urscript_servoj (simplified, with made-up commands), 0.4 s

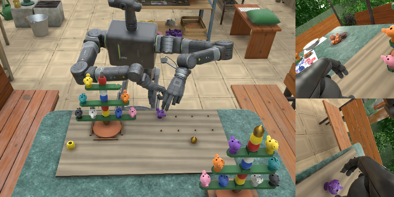R joints 95 0 -77 88 89 -60 -46, 433 215 91, 33 22 -92, -55 84 0, 54, tips 15 12 124, 24 81 125, 6 81 125, -10 40 66, -21 39 60. L joints 131 70 -104 114 82 -54 44, 543 260 185, 14 -21 -97, -97 16 -17, 50, tips 15 -14 124, 24 -79 126, 6 -80 126, -10 -40 66, -22 -39 60. Torso joints 156. Base. Camera 1520 297 999, -77 -10 -63, -14 99 2
right: servoj([1.6496, 0.0017, -1.3424, 1.5324, 1.5570, -1.0495, -0.8094])
right: rq_move(111)
right: set_thumb([0.015, 0.012, 0.124])
right: set_index([0.024, 0.081, 0.125])
right: set_middle([0.006, 0.081, 0.125])
right: set_ring([-0.010, 0.040, 0.066])
right: set_little([-0.021, 0.039, 0.060])
left: servoj([2.2787, 1.2146, -1.8206, 1.9939, 1.4353, -0.9465, 0.7597])
left: rq_move(122)
left: set_thumb([0.015, -0.014, 0.124])
left: set_index([0.024, -0.079, 0.126])
left: set_middle([0.006, -0.080, 0.126])
left: set_ring([-0.010, -0.040, 0.066])
left: set_little([-0.022, -0.039, 0.060])
set_torso([0.156])
set_base([0.000, 0.000, 0.0000])

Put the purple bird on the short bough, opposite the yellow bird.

right: servoj([1.6459, -0.0052, -1.3424, 1.5251, 1.5534, -1.0451, -0.8185])
right: set_middle([0.006, 0.082, 0.125])
left: servoj([2.2786, 1.2128, -1.8210, 1.9915, 1.4372, -0.9475, 0.7566])
left: rq_move(123)
left: set_thumb([0.015, -0.015, 0.124])
left: set_little([-0.021, -0.039, 0.060])
set_base([0.000, 0.000, 0.0001])
